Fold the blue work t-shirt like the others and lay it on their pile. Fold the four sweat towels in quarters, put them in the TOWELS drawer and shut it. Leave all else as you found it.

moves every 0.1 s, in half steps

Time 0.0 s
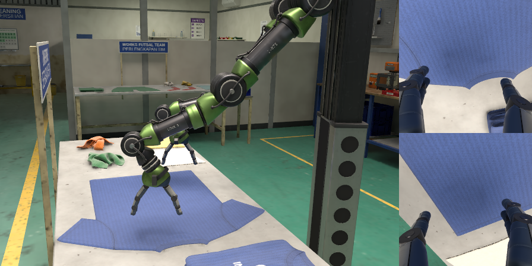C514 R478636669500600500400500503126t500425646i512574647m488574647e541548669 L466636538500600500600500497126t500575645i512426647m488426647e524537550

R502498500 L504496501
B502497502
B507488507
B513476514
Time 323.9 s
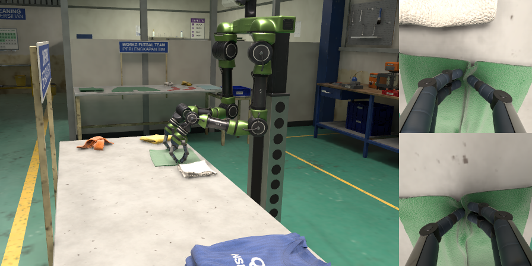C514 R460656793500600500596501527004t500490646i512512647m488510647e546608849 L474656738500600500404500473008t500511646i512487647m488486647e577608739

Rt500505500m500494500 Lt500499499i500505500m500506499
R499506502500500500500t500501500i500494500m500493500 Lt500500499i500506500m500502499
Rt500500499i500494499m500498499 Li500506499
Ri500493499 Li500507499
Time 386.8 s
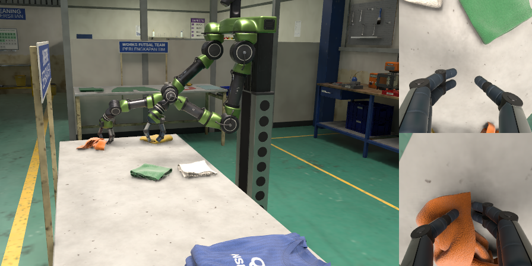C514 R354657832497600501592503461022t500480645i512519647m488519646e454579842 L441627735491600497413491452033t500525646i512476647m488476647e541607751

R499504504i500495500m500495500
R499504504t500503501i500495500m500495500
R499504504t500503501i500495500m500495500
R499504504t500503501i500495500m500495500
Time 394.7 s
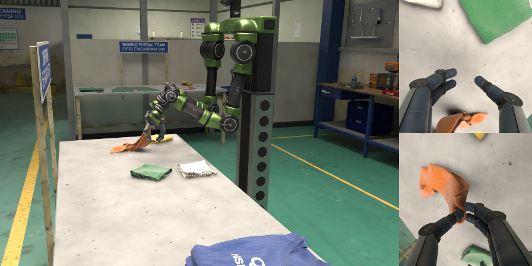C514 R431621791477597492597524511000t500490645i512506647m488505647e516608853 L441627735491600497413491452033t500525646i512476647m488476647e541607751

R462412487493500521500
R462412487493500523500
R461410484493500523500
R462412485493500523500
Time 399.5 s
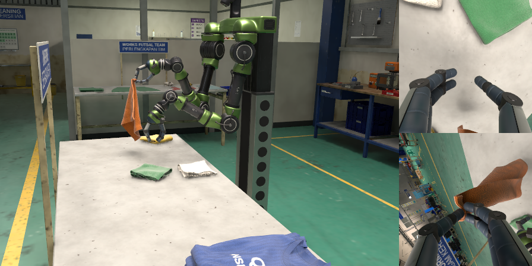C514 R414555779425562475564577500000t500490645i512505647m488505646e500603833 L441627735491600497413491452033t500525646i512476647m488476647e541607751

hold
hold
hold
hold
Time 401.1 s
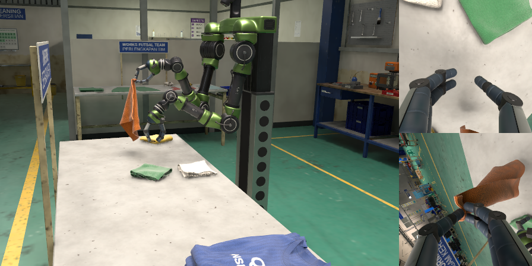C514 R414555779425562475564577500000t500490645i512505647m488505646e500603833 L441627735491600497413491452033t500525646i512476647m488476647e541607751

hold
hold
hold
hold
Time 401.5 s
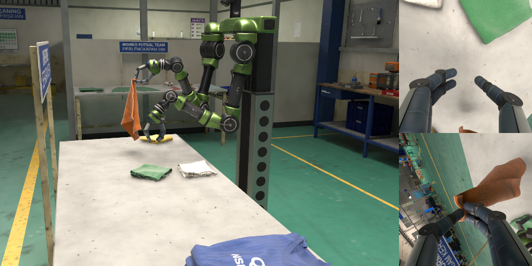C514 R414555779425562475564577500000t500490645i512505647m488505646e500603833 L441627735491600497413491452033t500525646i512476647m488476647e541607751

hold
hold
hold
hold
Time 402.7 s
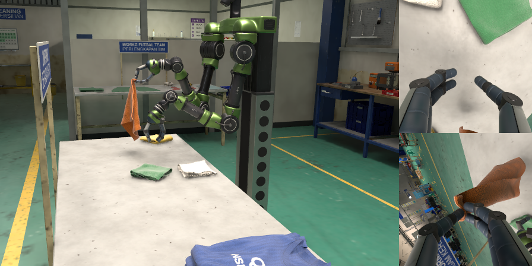C514 R414555779425562475564577500000t500490645i512505647m488505646e500603833 L441627735491600497413491452033t500525646i512476647m488476647e541607751

hold
hold
hold
hold
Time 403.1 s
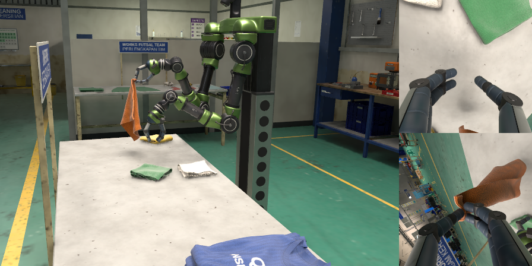C514 R414555779425562475564577500000t500490645i512505647m488505646e500603833 L441627735491600497413491452033t500525646i512476647m488476647e541607751

hold
hold
hold
L496496499505500503500t500501500i500498500m500498500
L488494497513502505500t500506500i500494500m500494500
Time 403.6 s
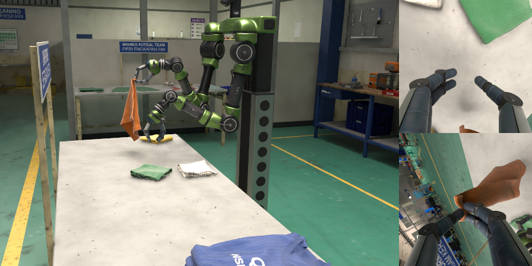C514 R414555779425562475564577500000t500490645i512505647m488505646e500603833 L441627735491600498413491452033t500526646i512476647m488476647e541607751

L481490495520502509500
R502498500 L475488494528504511500
L469486491534504514500
L463486489539506516500
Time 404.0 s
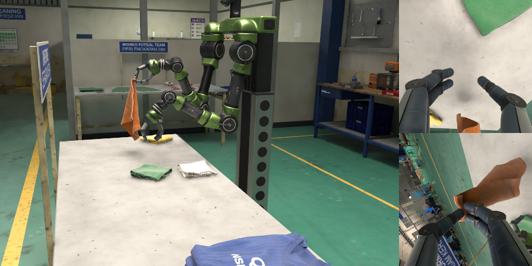C514 R414555779425562475564577500000t500490645i512505647m488505646e500603833 L437625735486598513412493452044t500531646i512470647m488470647e538607749

L459484490543506518500
L459484490545506519500
L459482490543504518500
L459484490543504518500
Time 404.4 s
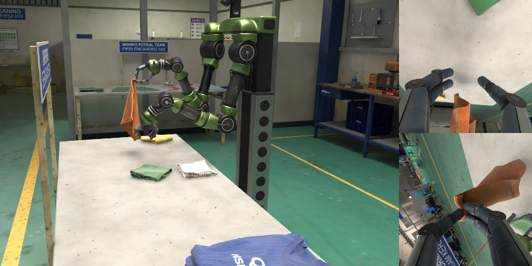C514 R414554779425562475564577500000t500490645i512505647m488505646e500603833 L429623733477589538411496454045t500531646i512470647m488470647e534606745

L459484490543506518500
L459486490543506518500
L459486490543506518500
L459486490543504518500
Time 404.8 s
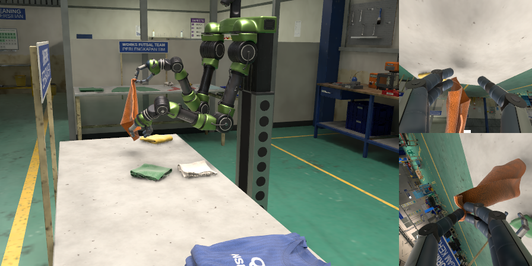C514 R414554779425562475564577500000t500490645i512505647m488505646e500603833 L422620732470574560410499457045t500531646i512470647m488470647e530604740

L463486491541504518500
L466488494536504515500
L472490495530504513500
L478492497522502509500
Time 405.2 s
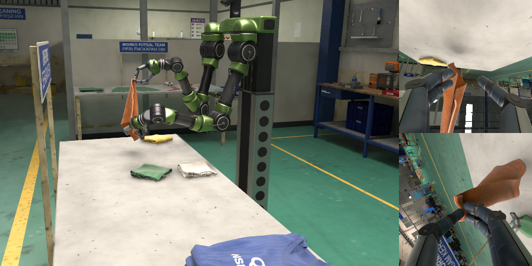C514 R414554779425562475564577500000t500490645i512505647m488505646e500603833 L415618731466556576409500459045t500531646i512470647m488470647e525602736

hold
L496496501505500503500
hold
hold
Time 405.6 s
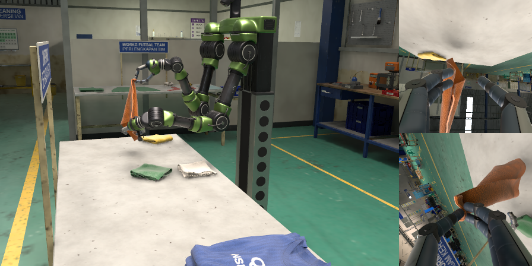C514 R414554779425562475564577500000t500490645i512505647m488505646e500603833 L413617731465550579409500460045t500531646i512470647m488470647e524601735

hold
hold
hold
L501498502
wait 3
L500490510502500500500t500494500i500508500m500508500
L498480518504502501500i500510500m500510500
L497468532506504501500i500505500m500505500
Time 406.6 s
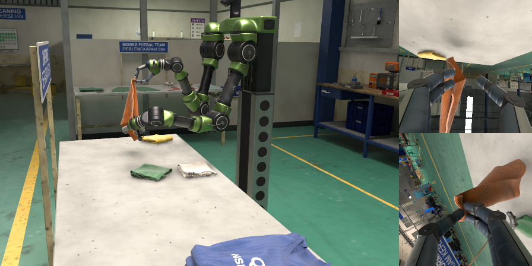C514 R414554779425562475564577500000t500490645i512505647m488505646e500603833 L413616732465549580408500460036t500528646i512475647m488475647e524601735

L495458540507506504500t500494500i500505500m500505500
L493452546507506504500t500497499i500502499m500502499
L491450545507506504500t500490497i500508498m500508498
L491450545509506504500t500497499i500502499m500502499
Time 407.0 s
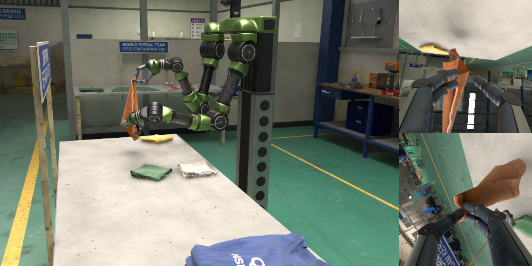C514 R414554779425562475564577500000t500490645i512505647m488505646e500603833 L412608739467545583407500463025t500522645i512480646m488480646e523601736

L491450545509506504500t500492498i500506499m500506499
L493448546509506504500t500501501i500499501m500500501
L493450546507506504500t500503501i500498501m500498501
L495458540508504502500t500504502
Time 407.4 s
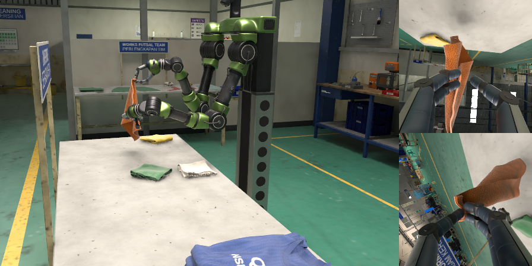C514 R414555779425562475564577500000t500490645i512505647m488505646e500603833 L410600747469540586406500466019t500518644i512482646m488483646e521601737

L496468532506504501500
L497480520504502501500
hold
L501496502
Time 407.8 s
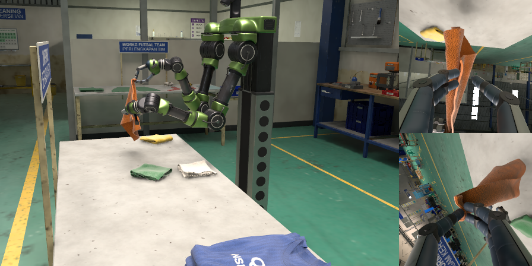C514 R414554779425562475564577500000t500490645i512505647m488505646e500603833 L409596751470538588405500467023t500521646i512481646m488481646e520600738

hold
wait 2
L501500506
L499502512
L495506519
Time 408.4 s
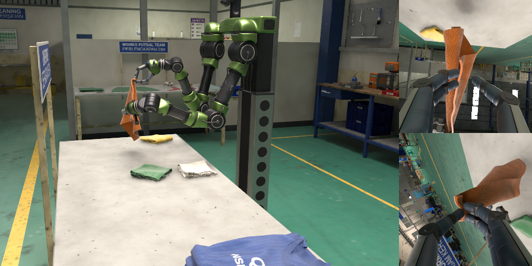C514 R414554779425562475564577500000t500490645i512505647m488505646e500603833 L409596751470538588405500468023t500521646i512481646m488481646e520600738

L494508523
L494510527
L494510527
L494510527
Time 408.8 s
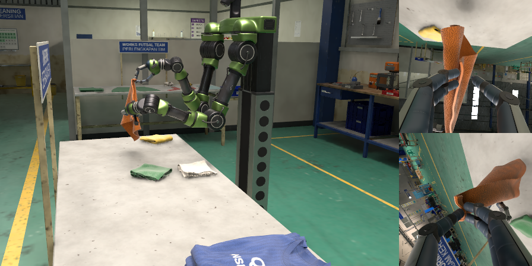C514 R414555779425562475564577500000t500490645i512505647m488505646e500603833 L408598755470538588405500468023t500521646i512481646m488481646e520600740

L493508529
L493508529
L494508527
L494508523
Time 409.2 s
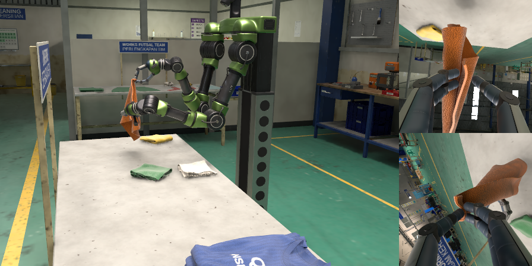C514 R414554779425562475564577500000t500490645i512505647m488505646e500603833 L406600760470538588405500468023t500521646i512481646m488481646e520601741

L496506518
hold
L501500506
hold
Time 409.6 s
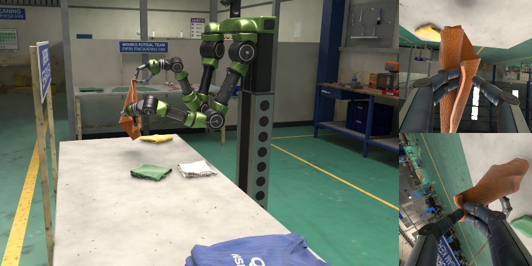C514 R414554779425562475564577500000t500490645i512505647m488505646e500603833 L406601762470538588405500468023t500521646i512481646m488481646e520601742

hold
hold
hold
hold
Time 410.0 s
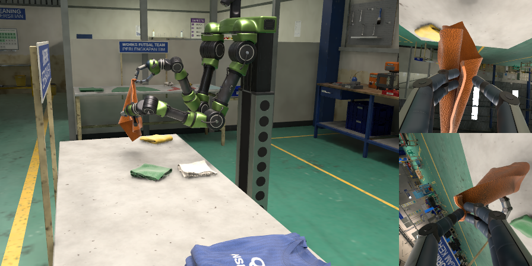C514 R414554779425562475564577500000t500490645i512505647m488505646e500603833 L406601762470538588405500467023t500521646i512481646m488481646e520601742

hold
hold
hold
L504498501t500494500i500504501m500504501
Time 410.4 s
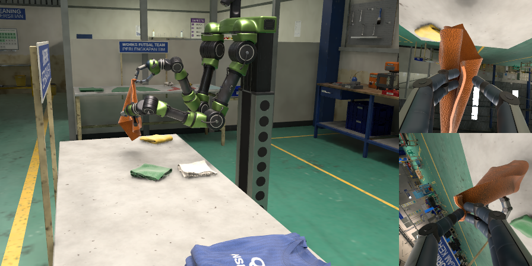C514 R414554779425562475564577500000t500490645i512505647m488505646e500603833 L406601762470538588405500467023t500521646i512481646m488481646e520601742

L506498501
L507498504t500494500i500505500m500505500
L507498504t500494500i500506500m500506500
L507498504t500494500i500506500m500506500
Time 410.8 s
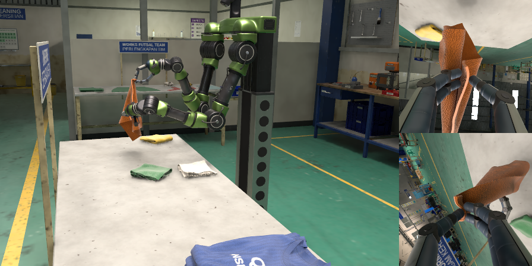C514 R414554779425562475564577500000t500490645i512505647m488505646e500603833 L406600762470538588405500467012t500514646i512486647m488485647e521601742

Lt500494500i500506500m500506500
L505498503t500494500i500506500m500506500
L505500503t500494500i500506500m500506500
L505500503t500494500i500506500m500506500
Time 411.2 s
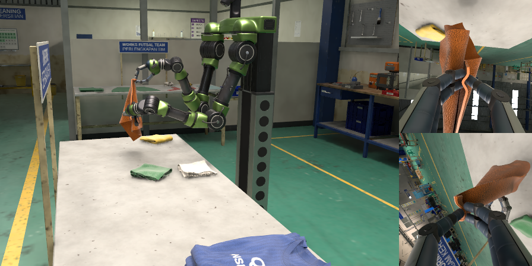C514 R414555779425562475564577500000t500490645i512505647m488505646e500603833 L407600763470538588405500467000t500508646i512491648m488491648e521601742

Lt500493499i500507499m500507499
L504498501t500496498i500506498
Lt500486493i500512495m500512495
Lt500476486i500519490m500520490
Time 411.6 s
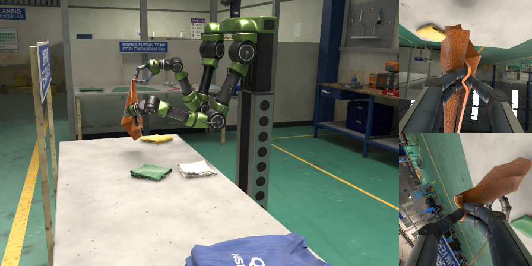C514 R414555779425562475564577500000t500490645i512505647m488505647e500603833 L407600763470538588405500467000t500508647i512493648m488493648e522601742

Lt500469481i500524486m500525486
Lt500470482i500524487m500524487
Li500523488
hold
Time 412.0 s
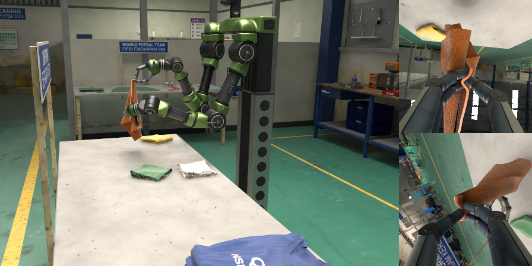C514 R414555779425562475564577500000t500490645i512505647m488505647e500603833 L407600763470538588405500467000t500506646i512495647m488494648e522601742

hold
hold
hold
hold
hold
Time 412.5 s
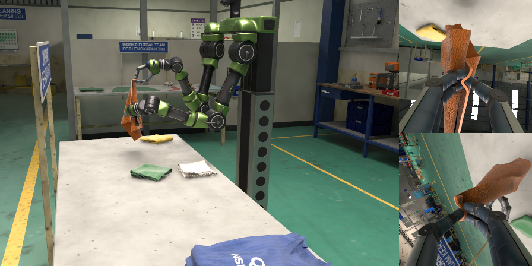C514 R414555779425562475564577500000t500490645i512505647m488505647e500603833 L407600763470538588405500467000t500506646i512495647m488494648e522601742

R500498502 L502498499496498501500
R497500503500500498500 L502496492491498502500
R494502507501498496500 L503496488485496501500
R494502509503498497500 L504494482482494500500
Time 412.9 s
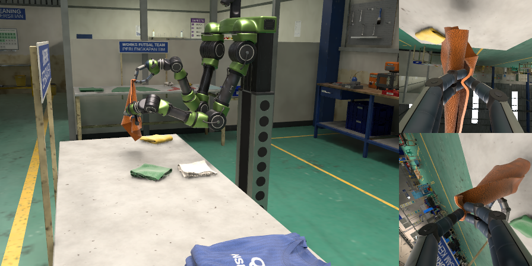C514 R413555780427563475565576501000t500490645i512505647m488505647e500603832 L408600761468542585406498466000t500506646i512495647m488494648e522601742

R491504510503498495500 L505492479477492501500
R489506510503498495500 L506490475475492502500
R487508513506498493500 L507488471471492501500
R484512515506498493500 L508486467467490502500
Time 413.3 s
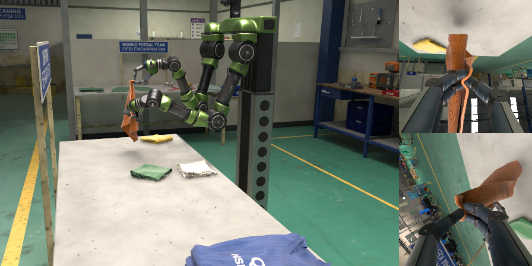C514 R411556781429566476568574504000t500490645i512505647m488505647e498602832 L408599756464554576408492462000t500506646i512495647m488494648e522602743

R482514514506496491500 L510482465465490502500
R480518516506496491500 L510480465463488501500
R480520516506496491500 L510478467465490502500
R480522514506498491500 L510476467465490502500
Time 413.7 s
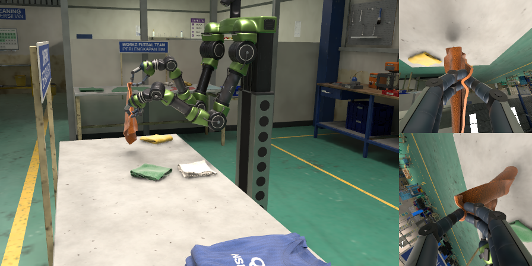C514 R408560784433571477571570508000t500490645i512505647m488505647e495602833 L409596750459568560410482459000t500506646i512495647m488494648e522602743

R481524512504498493500 L510474467465490502500
R479526511504498493500 L512472468463488501500
R479528509506496491500 L511470470463488501500
R479528509506496491500 L510468474465488502500
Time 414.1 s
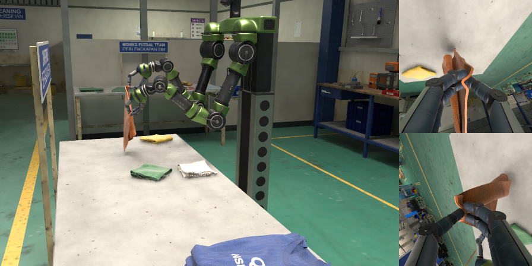C514 R404565785437575478575566511000t500490645i512505647m488505647e494602834 L411592743454579541414472458000t500506646i512495647m488494648e521602744

R482530506506496491500 L510468476465490502500
R483532502506498491500 L509468478465490502500
R484530500506498491500 L509468481465488502500
R484530496506498491500 L509468481465488502500
